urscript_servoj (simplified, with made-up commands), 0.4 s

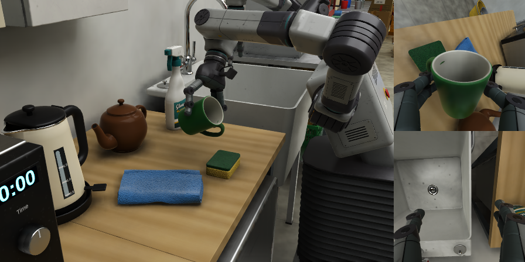R joints 157 14 -82 94 129 -102 -4, 544 43 191, 0 0 -100, 0 100 0, 126, tips 0 -75 146, 12 74 147, -12 74 147. L joints 46 135 -1 116 -80 100 77, 470 506 137, -2 62 -79, 47 70 54, 69, tips 0 45 145, 12 -41 146, -12 -42 146. Torso joints 25. Camera 95 1353 501, 38 -83 -40, -91 -41 0
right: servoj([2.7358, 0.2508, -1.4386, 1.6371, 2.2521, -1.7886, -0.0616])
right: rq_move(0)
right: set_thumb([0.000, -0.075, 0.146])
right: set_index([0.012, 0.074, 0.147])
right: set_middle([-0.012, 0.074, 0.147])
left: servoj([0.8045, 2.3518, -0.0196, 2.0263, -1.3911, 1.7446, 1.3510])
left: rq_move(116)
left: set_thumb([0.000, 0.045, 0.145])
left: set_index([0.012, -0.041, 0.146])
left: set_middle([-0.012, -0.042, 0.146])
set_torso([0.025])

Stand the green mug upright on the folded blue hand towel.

left: servoj([0.7919, 2.3692, -0.0590, 2.0603, -1.5473, 1.7057, 1.0971])
left: rq_move(147)
left: set_thumb([0.000, 0.008, 0.136])
left: set_index([0.012, -0.009, 0.139])
left: set_middle([-0.012, -0.010, 0.140])
